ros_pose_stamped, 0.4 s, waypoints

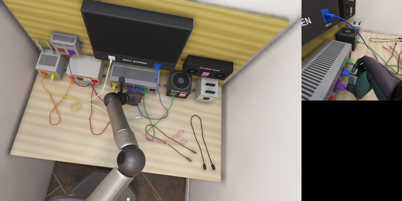R 719 -128 75, 54 7 -84, -1 -100 -9, 6, tips 17 32 106, 18 62 108, 7 43 71, -10 40 62, -21 40 57. Base. Camera 309 -151 1158, 33 -6 -94, 11 -99 11
pose: {position: {x: 0.7189, y: -0.1278, z: 0.0746}, orientation: {x: -0.958, y: 0.020, z: -0.283, w: 0.041}}
gripper: {position: 0.0055}
thumb: {thumb_x: 0.0169, thumb_y: 0.0320, thumb_z: 0.1062}
index: {index_x: 0.0180, index_y: 0.0620, index_z: 0.1077}
middle: {middle_x: 0.0067, middle_y: 0.0431, middle_z: 0.0709}
ring: {ring_x: -0.0101, ring_y: 0.0403, ring_z: 0.0621}
little: {little_x: -0.0214, little_y: 0.0396, little_z: 0.0567}
base: {forward: 0.0000, left: 0.0000, turn_left: 0.000}

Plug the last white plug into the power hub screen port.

pose: {position: {x: 0.7177, y: -0.1383, z: 0.0741}, orientation: {x: -0.958, y: 0.023, z: -0.282, w: 0.051}}
gripper: {position: 0.0064}
thumb: {thumb_x: 0.0170, thumb_y: 0.0321, thumb_z: 0.1062}
index: {index_x: 0.0180, index_y: 0.0619, index_z: 0.1085}
middle: {middle_x: 0.0066, middle_y: 0.0433, middle_z: 0.0730}
ring: {ring_x: -0.0101, ring_y: 0.0402, ring_z: 0.0654}
little: {little_x: -0.0210, little_y: 0.0397, little_z: 0.0573}
base: {forward: 0.0001, left: -0.0008, turn_left: 0.000}
